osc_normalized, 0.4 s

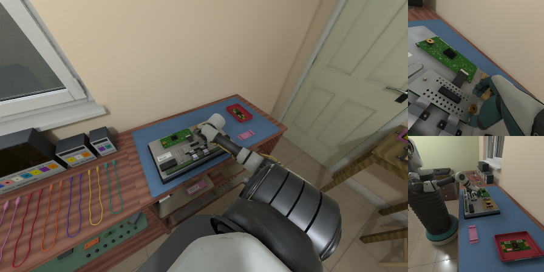R 460 -470 94, 0 0 -100, 96 -26 0, 48, tips 14 13 125, 24 76 125, 7 76 126, -10 40 66, -21 39 59. Base. Head -46 46. Camera 52 -62 713, 48 -50 -72, -72 -70 0

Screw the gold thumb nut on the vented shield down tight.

[-0.051, -0.004, 0.000, 0.000, 0.000, 0.000, 0.11, -0.006, 0.023, 0.003, 0.000, 0.000, 0.000, 0.000, 0.000, 0.000, 0.000, 0.000, 0.000, 0.000, 0.000, 0.000, 0.000, 0.000, 0.000, 0.000, 0.000]
